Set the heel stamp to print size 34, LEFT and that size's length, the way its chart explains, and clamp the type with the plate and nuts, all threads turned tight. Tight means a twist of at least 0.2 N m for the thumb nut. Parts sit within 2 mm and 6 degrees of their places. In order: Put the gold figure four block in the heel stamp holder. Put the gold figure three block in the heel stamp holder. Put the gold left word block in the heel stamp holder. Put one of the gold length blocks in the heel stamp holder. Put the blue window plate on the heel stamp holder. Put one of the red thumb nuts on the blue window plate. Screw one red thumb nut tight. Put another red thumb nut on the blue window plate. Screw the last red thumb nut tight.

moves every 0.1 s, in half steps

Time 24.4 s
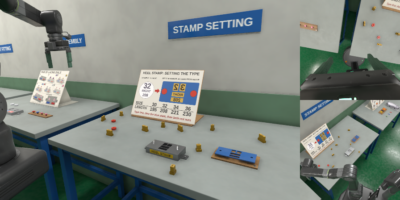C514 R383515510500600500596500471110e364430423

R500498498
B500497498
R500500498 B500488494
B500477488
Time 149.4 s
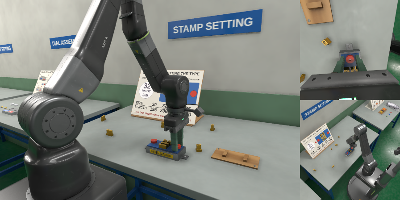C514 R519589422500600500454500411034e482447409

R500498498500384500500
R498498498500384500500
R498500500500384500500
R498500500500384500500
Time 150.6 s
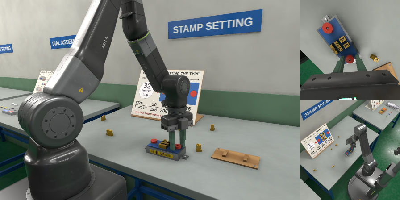C514 R520589422500600500581500559034e482447409

R498498498500384500500
R498500500500384500500
R498500500500388500500
R498498498500402500500
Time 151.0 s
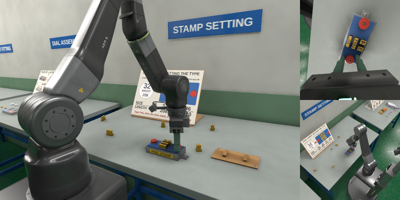C514 R519589422500600500506500600034e482447409

R500498498500422500466
R500498498500456500500
R498500500500486500500
hold
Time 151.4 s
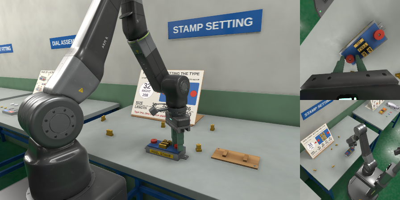C514 R520589422500600500469500595034e482447409

hold
R498498500502500500500
hold
hold
R498498500500532500500
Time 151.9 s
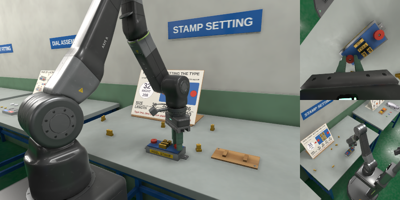C514 R520589422500600500469500595023e482447409

R498498500500568500500
R498498500500592500500
R498498500500608500500
R498498500500614500500
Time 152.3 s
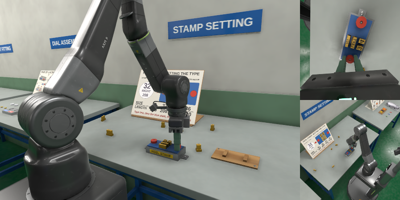C514 R520589422500600500533500594023e482447409

R498498500500616500500
R498498500500616500500
R498498500500616500500
R498498500500616500500
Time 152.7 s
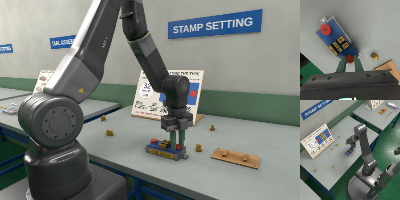C514 R520589422500600500594500533023e482447409

R498498500500616500500
R498498500500616500500
R498498500500616500500
R498498500500616500500
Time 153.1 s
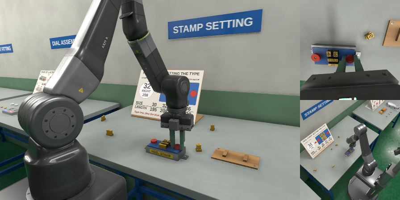C514 R520589422500600500585500448023e482447409

R498498500500616500500
R498498500500618500500
R498498500500618500500
R498498500500616500500
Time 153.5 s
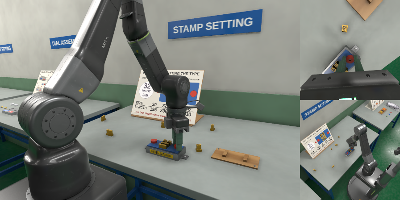C514 R520589422500600500512500401023e482447409

R498498500500616500500
R498498500500616500500
R498496500500616500500
R498496500500616500500
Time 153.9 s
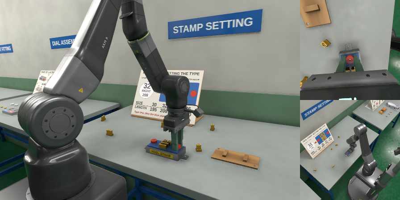C514 R520590422500600500430500428023e482447409

R498496500500616500500
R498496500500616500500
R498496500500614500500
R498496500500598500500
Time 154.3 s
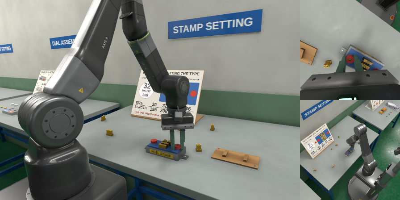C514 R520590422500600500400500508023e482447409

R498496500500578500511
R498496500500546500500
hold
hold
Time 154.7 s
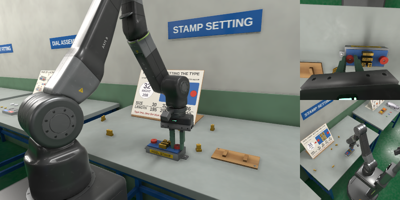C514 R520589422500600500410500544031e482447409

hold
hold
R498500498500494500500
R498500498500468500500
